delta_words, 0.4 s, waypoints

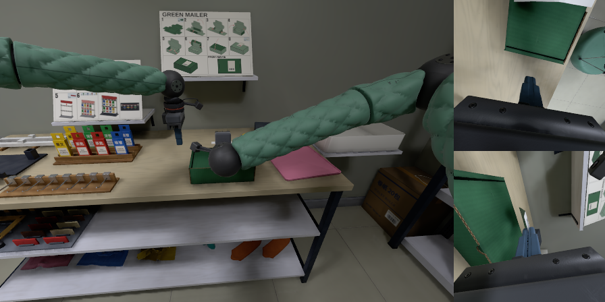R -19 304 602, -7 26 96, -2 -97 26, 0. L -181 312 634, 0 100 0, 8 0 -100, 0. Base. Head -5 29. Camera 457, 0 49 87, 100 0 0

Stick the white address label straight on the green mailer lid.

R left 1 down 17 L right 33 down 7 away 11 open 1 B500500500
